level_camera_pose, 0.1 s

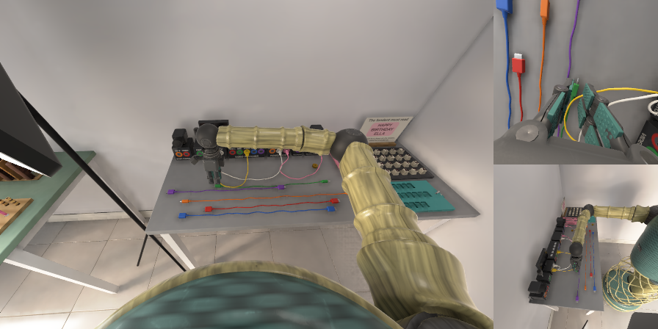R -143 583 497, -3 100 0, 6 0 100, 20. Base. Camera 646, 0 71 71, 100 0 0
R464646374497600500506500600020 B500500500

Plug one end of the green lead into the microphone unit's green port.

R460650375497600500505500600020
